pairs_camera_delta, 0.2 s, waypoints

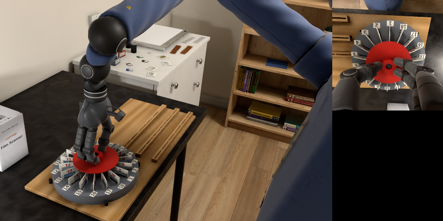R -201 119 986, -8 87 49, -42 41 -81, 28, tips 0 -25 176, 15 25 177, -15 26 178. Camera 700, 7 -87 -50

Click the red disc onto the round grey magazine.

position x=+0 y=+2 z=+1 grip=-15 thumb thumb_x=+0 thumb_y=+24 thumb_z=-10 index index_x=+0 index_y=-19 index_z=-6 middle middle_x=+0 middle_y=-20 middle_z=-7
